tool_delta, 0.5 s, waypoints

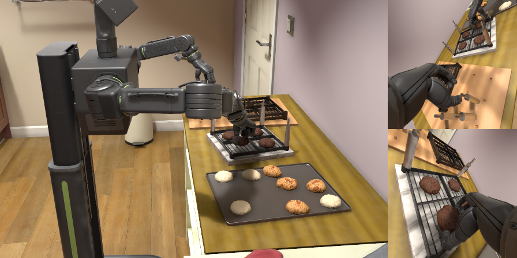R 160 640 1371, 0 100 -1, 63 1 78, 34, tips 13 7 94, 12 70 94, 5 37 55, -8 34 50, -18 34 45. L 38 552 1741, 1 100 0, -87 1 49, 26, tips 13 -20 104, 20 -58 105, 5 -59 105, -8 -34 56, -18 -33 50. Camera 1551, 0 39 92, 100 1 0

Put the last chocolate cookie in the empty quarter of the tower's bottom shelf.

R503503502499500499485t500504500i500496500m500500501r500500500l500500500 L497505501499500500501t499500500i500500500m500500500r500500500l500500500
